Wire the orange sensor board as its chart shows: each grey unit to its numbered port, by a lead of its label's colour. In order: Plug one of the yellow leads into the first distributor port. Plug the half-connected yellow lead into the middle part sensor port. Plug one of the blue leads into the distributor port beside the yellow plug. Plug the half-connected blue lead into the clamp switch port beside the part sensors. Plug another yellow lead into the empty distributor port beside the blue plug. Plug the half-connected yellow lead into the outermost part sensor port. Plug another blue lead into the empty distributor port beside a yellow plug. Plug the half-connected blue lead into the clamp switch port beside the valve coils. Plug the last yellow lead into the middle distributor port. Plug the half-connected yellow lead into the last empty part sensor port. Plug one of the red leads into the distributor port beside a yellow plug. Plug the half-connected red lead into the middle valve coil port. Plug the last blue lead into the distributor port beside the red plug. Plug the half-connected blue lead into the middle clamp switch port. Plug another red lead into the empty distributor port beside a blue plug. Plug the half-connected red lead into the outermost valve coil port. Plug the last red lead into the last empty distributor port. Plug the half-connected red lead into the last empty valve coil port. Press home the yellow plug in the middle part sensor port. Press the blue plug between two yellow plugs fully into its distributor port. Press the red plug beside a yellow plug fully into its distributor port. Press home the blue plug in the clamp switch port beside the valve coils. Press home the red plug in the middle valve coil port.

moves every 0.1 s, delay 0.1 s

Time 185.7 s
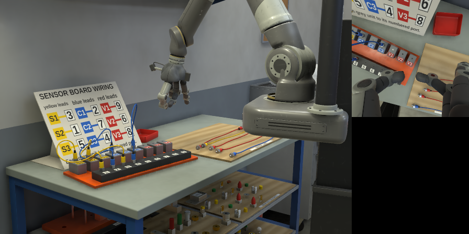C511 R496577686484598509547500588024t500475658i530618663m500523660r470624657e550442621

R538528522493542492500
R536526521492542493500i500505496
R534525519492542495500
R532524518492542497500i500506495
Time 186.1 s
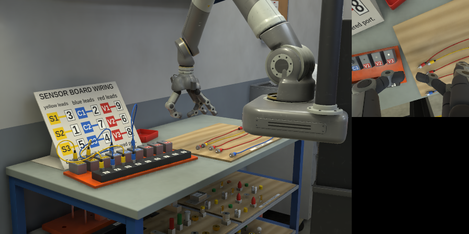C511 R513588695499600503591500542024t500475658i530616664m500523660r470624657e540450627

R531522517491542498500i500505496
R529520516492539499500i500504496
R525518513493535501500i500503497e504518527
R520514510495529502500
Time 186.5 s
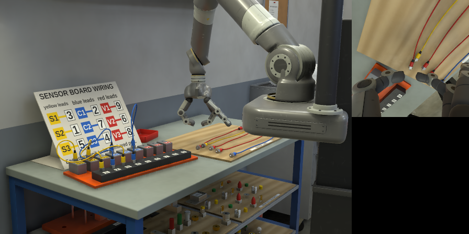C511 R527598702500599489598498480024t500475658i530622659m500523660r470624657e535461639

R513509507497518502500
R507505503498510501500
R504502501499505500500
R503501501500503500500
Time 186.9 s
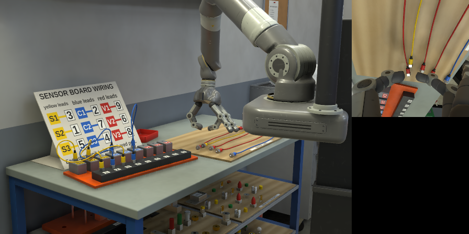C511 R533603705494598484587497450024t500475658i530624657m500523660r470624657e537465646

hold
hold
hold
R500507501498500501500
